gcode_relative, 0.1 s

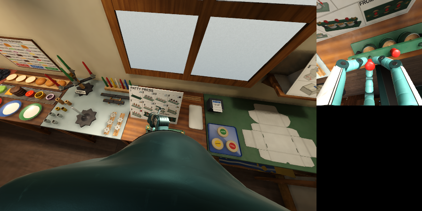R 358 80 137, 1 1 -100, -72 -69 -1, 16, tips 0 -14 151, 14 8 151, -16 9 151. Base. Camera 96 11 887, 50 9 -86, 17 -99 0

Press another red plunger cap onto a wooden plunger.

G91 G1 X0.5 Y0.3 Z-5.3 A0.0 B0.0 C0.0 S0.9
